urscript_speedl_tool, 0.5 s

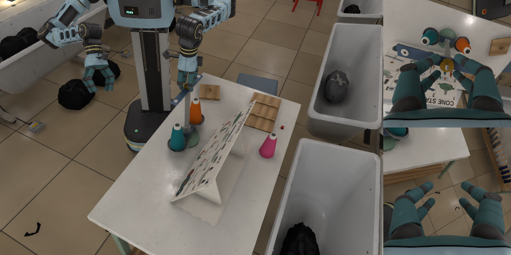R -342 691 821, 16 76 -63, -70 -36 -62, 50, tips 18 -33 131, 19 33 131, -19 33 131, -19 -33 131. L 5 624 777, 0 100 0, 23 0 97, 24, tips 19 20 131, 19 -20 131, -19 -20 131, -19 20 131. Base. Camera 942, 2 74 67, 100 -3 0

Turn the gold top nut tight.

speedl(in_tool([0.000, 0.000, 0.000, 0.00, 0.00, 0.00]), a=5) # right
rq_move(141) # right
set_thumb([0.000, 0.000, 0.000]) # right
set_index([0.000, 0.000, 0.000]) # right
set_middle([0.000, 0.000, 0.000]) # right
set_ring([0.000, 0.000, 0.000]) # right
speedl(in_tool([0.000, 0.000, 0.001, 0.00, 0.00, -2.00]), a=5) # left
rq_move(199) # left
set_thumb([0.000, 0.000, 0.000]) # left
set_index([0.000, 0.000, 0.000]) # left
set_middle([0.000, 0.000, 0.000]) # left
set_ring([0.000, 0.000, 0.000]) # left
set_base([0.000, 0.000, 0.000])
